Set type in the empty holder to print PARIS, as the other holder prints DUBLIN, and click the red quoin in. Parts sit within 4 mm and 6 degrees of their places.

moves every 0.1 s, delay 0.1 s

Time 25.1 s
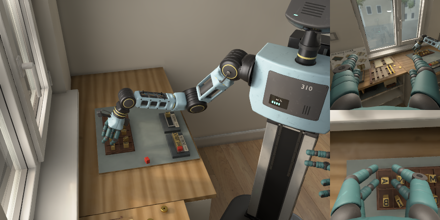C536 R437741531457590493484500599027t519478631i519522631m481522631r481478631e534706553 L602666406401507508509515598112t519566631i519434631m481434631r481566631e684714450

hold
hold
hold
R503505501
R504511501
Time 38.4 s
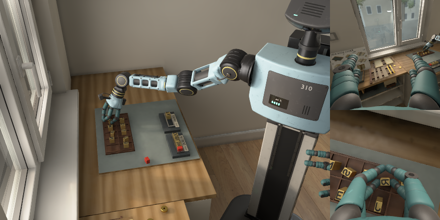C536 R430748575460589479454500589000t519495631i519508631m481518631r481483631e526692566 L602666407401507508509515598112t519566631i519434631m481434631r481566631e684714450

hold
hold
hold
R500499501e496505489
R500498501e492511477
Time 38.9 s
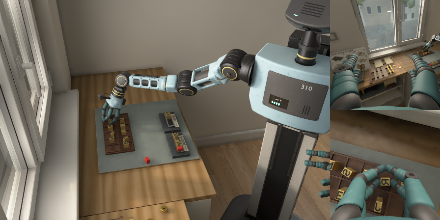C536 R430748576459589479454500589000t519495631i519508631m481518631r481483631e526692566 L602666407401507508509515598112t519566631i519434631m481434631r481566631e684714450

Re488513466
Re486510462
Rt500502499i500496498e483505461
Re481499462
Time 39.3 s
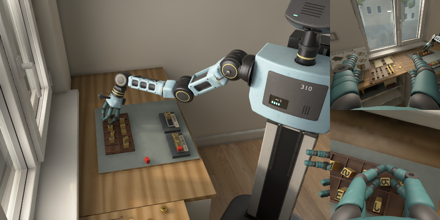C536 R430748576459589478454500589000t519495631i519508631m481518631r481483631e521696554 L601666407401507508509515598112t519566631i519434631m481434631r481566631e684714450

Re479493463
R502499500e478488465
Re478484469
R502495500
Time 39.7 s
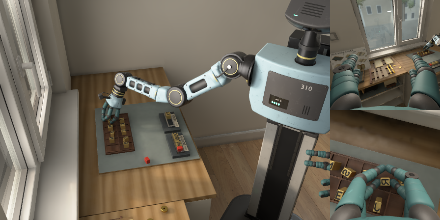C536 R430748576459589478454500589000t519495631i519508631m481518631r481483631e514693542 L601666407401507508509515598112t519566631i519434631m481434631r481566631e684715450

R502488500e490490486
R503479500501501499500
R505473501501503499500
R514472501500510497500
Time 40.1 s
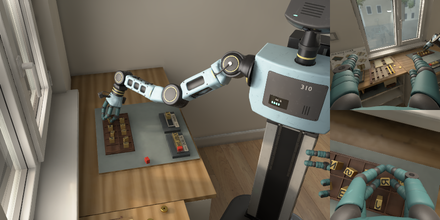C536 R431743576460589479455500589000t519495631i519508631m481518631r481483631e511691538 L601666407401507508509515598112t519566631i519434631m481434631r481566631e684714450

R525475503499519494500
R539482504499530492500
R551490505499539491500
R560497506499545492500t500502499
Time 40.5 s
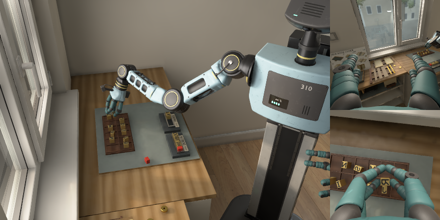C536 R441736577462592491483503599000t519495631i519508631m481518631r481483631e514695527 L601666407401507508509515598112t519566631i519434631m481434631r481566631e684714450

R565499507500548493500i500497498
R567500507500549495500
R568500507501549497500
R569500506502549500500
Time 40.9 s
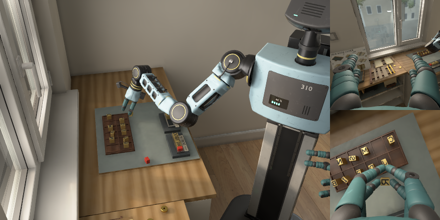C536 R461736579466594508532503595000t519495631i519508630m481518631r481483631e522699511 L602666407401507508509515598112t519566631i519434631m481434631r481566631e684714450

R570500506503549502500
R572499505504549505500
R572499505504548507500
R567501504505545509500
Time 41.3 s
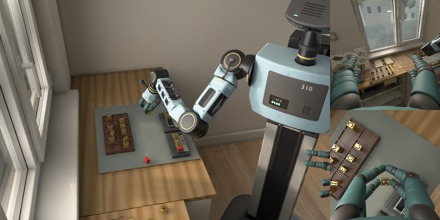C536 R484736582473592529578504562000t519495631i519508630m481518631r481483631e531698496 L602666406401507508509515598112t519566631i519434631m481434631r481566631e684714450

R560503503505539509500
R545507502505529507500
R530509502503519505500
R515511501502510503500
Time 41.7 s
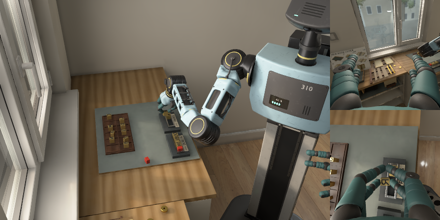C536 R503737583479587544596511525000t519495631i519508630m481518631r481483631e538694486 L602666406401507508509515598112t519566631i519434631m481434631r481566631e684714450

R506512501
R502511501
R501508501
R501505501
